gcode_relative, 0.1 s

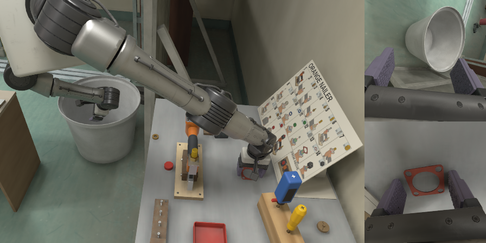R 564 -367 16, 0 0 -100, -85 53 0, 71. L 161 236 -11, -25 65 -72, 38 75 54, 94. Base. Camera -57 -832 891, 40 62 -67, 87 -48 8

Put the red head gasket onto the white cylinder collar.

T1 G91 G1 X0.0 Y-0.1 Z-0.5
